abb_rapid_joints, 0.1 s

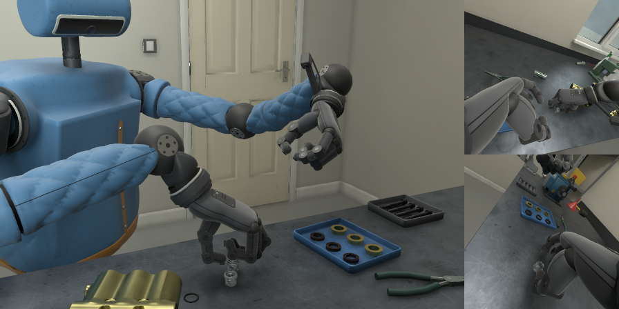R joints 80 56 -67 118 -121 71 -139, 548 -208 15, 2 1 -100, 93 36 2, 14, tips 17 26 108, 26 67 109, 6 44 75, -13 40 67. L joints 84 4 -38 56 89 -86 27, 596 -56 153, -62 -54 -58, -74 64 20, 13, tips 17 -26 108, 26 -67 109, 6 -44 75, -13 -40 66. Torso joints 270. Camera 757 -779 365, -34 90 -27, 94 35 0
T_ROB_R: MoveAbsJ [80.0,55.7,-67.4,118.5,-120.8,70.8,-139.0], vmax, fine, tool0;
T_ROB_R: g_MoveTo 13.5;
T_ROB_R: Set_thumb [17.2,25.6,107.6];
T_ROB_R: Set_index [25.8,67.3,108.7];
T_ROB_R: Set_middle [5.6,44.0,75.1];
T_ROB_R: Set_ring [-13.1,40.1,66.8];
T_ROB_L: MoveAbsJ [84.1,3.9,-38.1,56.4,89.3,-85.6,26.6], vmax, fine, tool0;
T_ROB_L: g_MoveTo 13.0;
T_ROB_L: Set_thumb [17.1,-25.9,107.7];
T_ROB_L: Set_index [25.8,-67.2,109.0];
T_ROB_L: Set_middle [5.6,-43.7,74.7];
T_ROB_L: Set_ring [-13.1,-40.2,66.5];
Set_torso [269.7];

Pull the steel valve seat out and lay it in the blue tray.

T_ROB_R: MoveAbsJ [80.4,55.7,-67.1,118.5,-120.3,71.2,-139.1], vmax, fine, tool0;
T_ROB_R: g_MoveTo 13.3;
T_ROB_R: Set_thumb [17.3,25.5,107.6];
T_ROB_R: Set_index [25.8,67.5,108.8];
T_ROB_R: Set_middle [5.6,44.0,75.2];
T_ROB_R: Set_ring [-13.1,40.8,66.9];
T_ROB_L: g_MoveTo 13.1;
T_ROB_L: Set_thumb [16.7,-25.8,108.0];
T_ROB_L: Set_index [25.5,-67.6,108.8];
T_ROB_L: Set_middle [5.6,-43.8,74.8];
T_ROB_L: Set_ring [-13.1,-40.2,65.8];
